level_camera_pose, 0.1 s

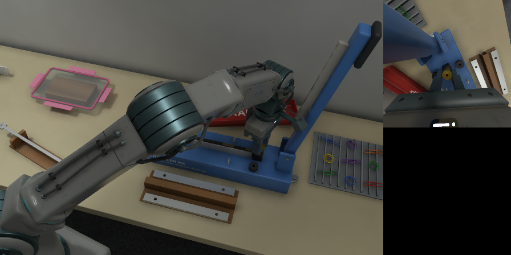R 191 844 689, 1 100 -1, -62 0 -78, 24. Base. Camera 951, 1 75 66, 100 -2 0
R548711422501600499438500422024 B500500500

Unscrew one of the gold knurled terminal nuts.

R546711422501600499435500424000
